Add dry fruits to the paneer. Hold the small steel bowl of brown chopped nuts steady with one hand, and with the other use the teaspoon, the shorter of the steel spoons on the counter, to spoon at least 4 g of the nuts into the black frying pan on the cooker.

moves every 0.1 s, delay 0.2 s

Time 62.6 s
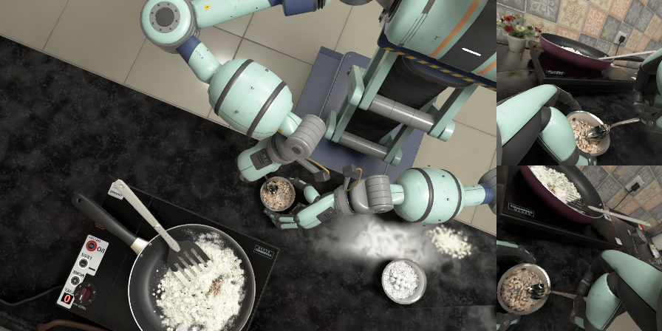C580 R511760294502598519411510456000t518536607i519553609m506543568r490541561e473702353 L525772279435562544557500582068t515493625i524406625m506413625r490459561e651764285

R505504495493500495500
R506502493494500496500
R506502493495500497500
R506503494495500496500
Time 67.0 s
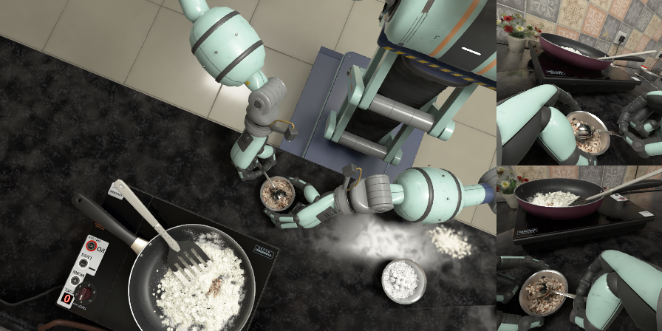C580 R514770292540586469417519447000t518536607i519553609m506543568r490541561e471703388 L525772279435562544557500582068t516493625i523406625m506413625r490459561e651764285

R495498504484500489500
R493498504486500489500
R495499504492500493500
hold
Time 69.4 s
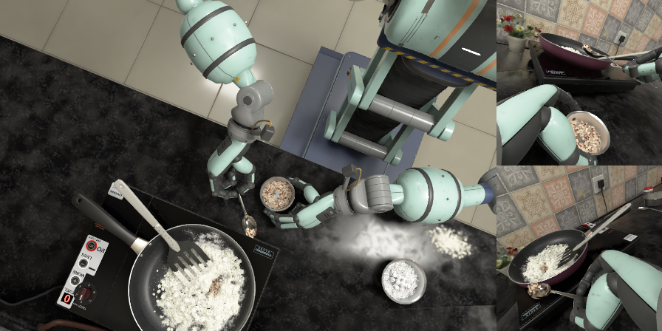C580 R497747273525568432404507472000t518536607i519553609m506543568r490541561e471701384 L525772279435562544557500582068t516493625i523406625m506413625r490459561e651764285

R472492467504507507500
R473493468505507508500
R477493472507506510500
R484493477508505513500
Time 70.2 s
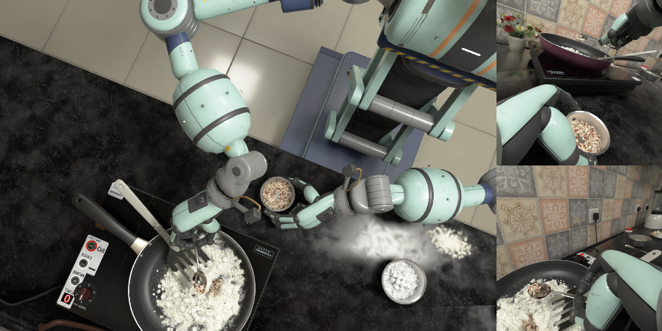C580 R478742249493581442402483488000t518536607i519553609m506543568r490541561e472705358 L525772279435562544557500582068t516493625i523406625m506413625r490459561e651764285

R503497498505496517500
R503497498505495517500
R503498498505494516500
R502498498505494516500
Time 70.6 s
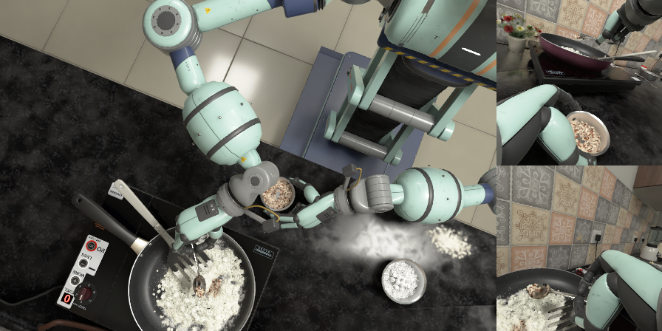C580 R478740248475581448410460482000t518536607i519553609m506543568r490541561e473705352 L525772279435562544557500582068t515493624i524406626m506413625r490459561e651764285

R502497497506494516500e504498485 Lt501495500
R502497497507494515500
R503496497508493514500
R502497497508493514500
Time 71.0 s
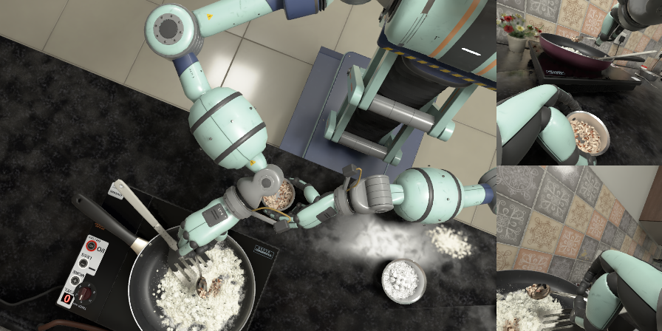C580 R478739246458577452426440469000t518536607i519553609m506543568r490541561e474704348 L525772279435562544557500582068t515493624i524406626m506413625r490459561e651764285

R502497497509493514500
R502496497509493513500
R502496497509493513500
R502497497508493513500
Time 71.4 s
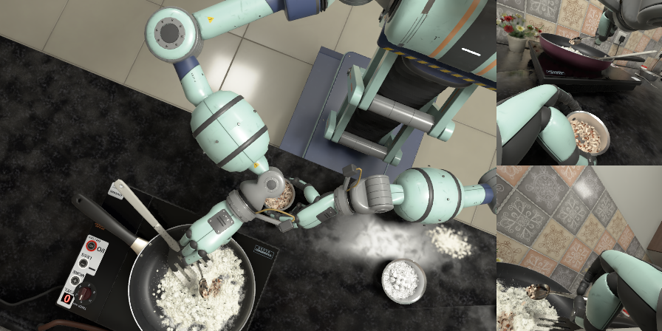C580 R478738244447573457444432454000t518536607i519553609m506543568r490541561e474703347 L525772279435562544557500582068t516493624i524406626m506413625r490459561e651764285

R502498498505495508500e503496490
R501499500502498503500 Lt502496500i499501500
hold
hold
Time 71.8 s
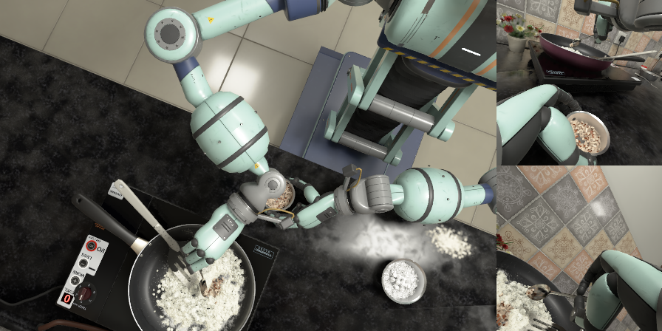C580 R479737243440569459458429443000t518536607i519553609m506543568r490541561e474701346 L525772279435562544557500582068t516493624i524406626m506413625r490459561e651764285

R501499502
hold
hold
hold
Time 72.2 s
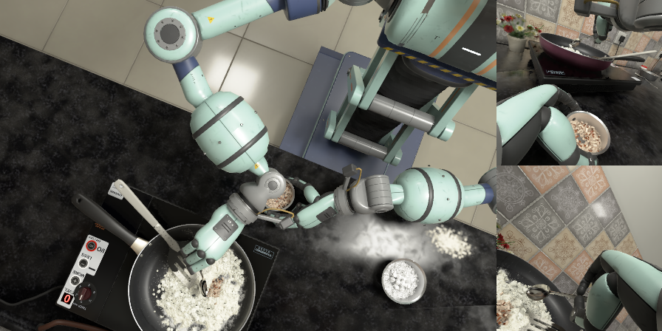C580 R479737243439569460458429443000t518536607i519553609m506543568r490541561e474701346 L525772279435562544557500582068t517493624i523406626m506413625r490459561e651764285

Lt499496500
R501498502499500499500
R500492504498501493500
R499486508496501486500
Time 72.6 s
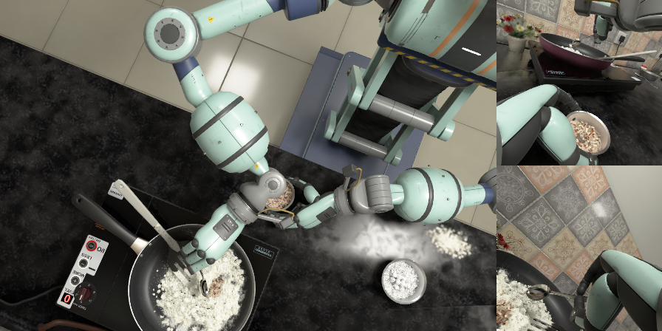C580 R479737243439569460458429443000t518536607i519553609m506543568r490541561e474701346 L525772279435562544557500582068t517493624i523406626m506413625r490459561e651764285

R499484512495501483500
R501487515496501482500
R503491519499499482500
R506495523502496483500
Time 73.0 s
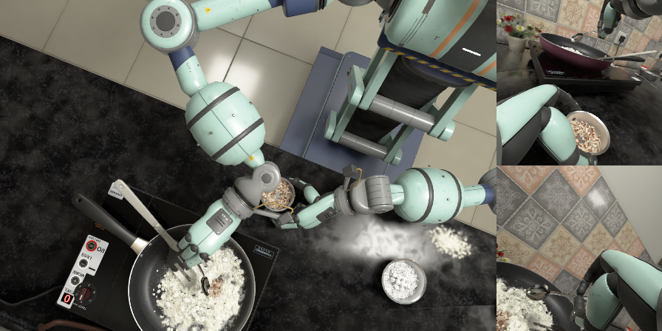C580 R479733245451576457446435447000t518536607i519553609m506543568r490541561e473699352 L525772279435562544557500582068t516493624i523406626m506413625r490459561e651764285

R510498530505494484500
R513499535508492486500e496489528
R514500537510490488500
R515501536511488491500
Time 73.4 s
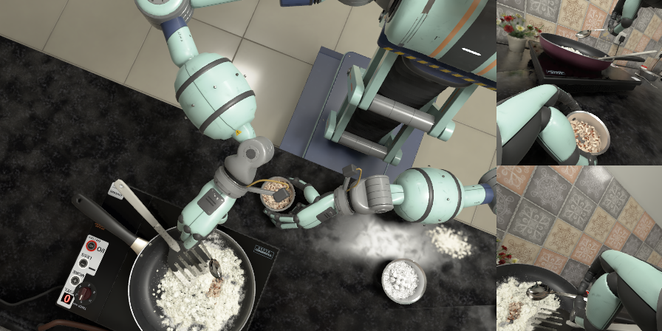C580 R483732257477588458434455441000t518536607i519553609m506543568r490541561e470695369 L525772279435562544557500582068t516493624i523406626m506413625r490459561e651764285

R513502531512488493500
R511502524513488494500
R509505517514488496500
R508508512514488498500
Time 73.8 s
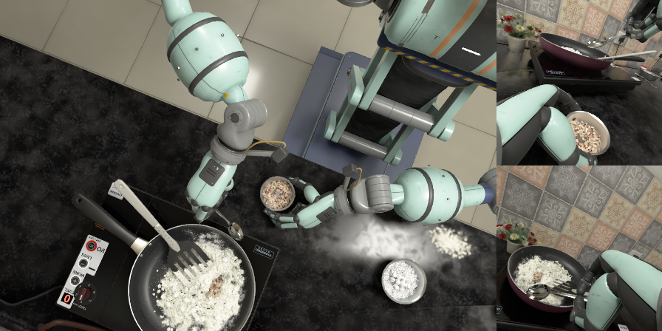C580 R488733270493595469439472426000t518536607i519553609m506543568r490541561e470692380 L525772279435562544557500582068t516493624i523406626m506413625r490459561e651764285

R509513509514488500500
R510518507515488502500
R510522504515488503500
R510523501514489503500
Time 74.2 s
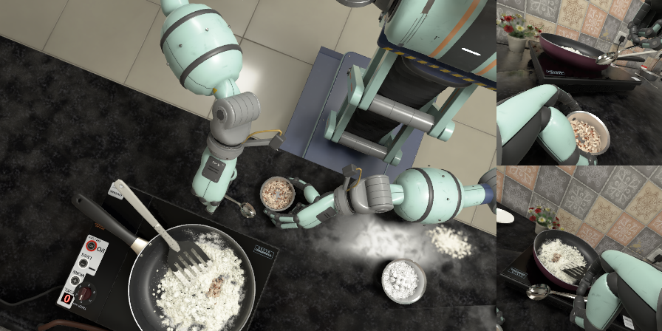C580 R492737276500599489453491412000t518536607i519553609m506543568r490541561e470691382 L525772279435562544557500582068t516493624i523406626m506413625r490459561e651764285

R506515501509493502500
R503505501
R501500502
hold
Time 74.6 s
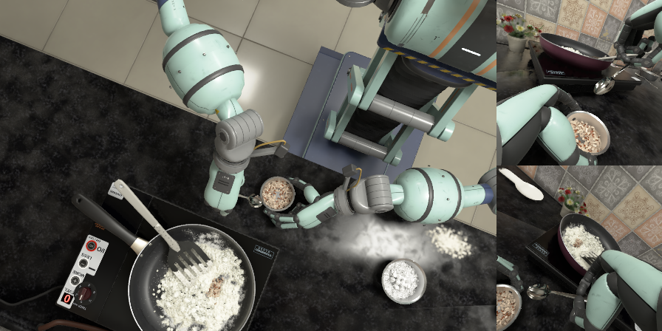C580 R496746277496600508467507406000t518536607i519553609m506543568r490541561e469692374 L525772279435562544557500582068t516493624i523406626m506413625r490459561e651764285

hold
hold
hold
R500498500
